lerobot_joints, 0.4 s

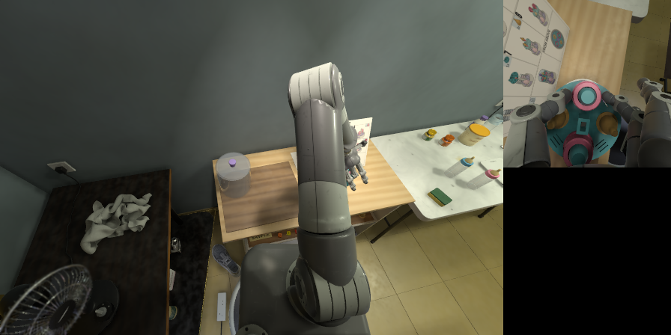R joints -9 53 -36 108 17 15 124, 578 -297 222, 12 -43 -90, -93 -35 4, 54, tips 0 -40 176, 30 95 176, 0 37 178, -30 96 176. Torso joints 956. Camera 12 157 1034, 57 1 -82, 1 -100 0
{"j1.pos": -8.5, "j2.pos": 52.9, "j3.pos": -35.7, "j4.pos": 107.6, "j5.pos": 16.8, "j6.pos": 15.2, "j7.pos": 123.6, "grip.pos": 35, "thumb_x.pos": 0.0, "thumb_y.pos": -39.8, "thumb_z.pos": 175.6, "index_x.pos": 30.3, "index_y.pos": 95.1, "index_z.pos": 175.8, "middle_x.pos": 0.0, "middle_y.pos": 37.3, "middle_z.pos": 177.8, "ring_x.pos": -30.3, "ring_y.pos": 96.4, "ring_z.pos": 175.6, "t1.pos": 955.6}

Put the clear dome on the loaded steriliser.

{"j1.pos": -9.7, "j2.pos": 51.0, "j3.pos": -36.9, "j4.pos": 108.4, "j5.pos": 16.0, "j6.pos": 16.6, "j7.pos": 122.9, "grip.pos": 40, "thumb_x.pos": 0.0, "thumb_y.pos": -42.8, "thumb_z.pos": 175.6, "index_x.pos": 30.3, "index_y.pos": 122.1, "index_z.pos": 158.7, "middle_x.pos": 0.0, "middle_y.pos": 40.5, "middle_z.pos": 177.8, "ring_x.pos": -30.3, "ring_y.pos": 122.3, "ring_z.pos": 158.8, "t1.pos": 955.7}
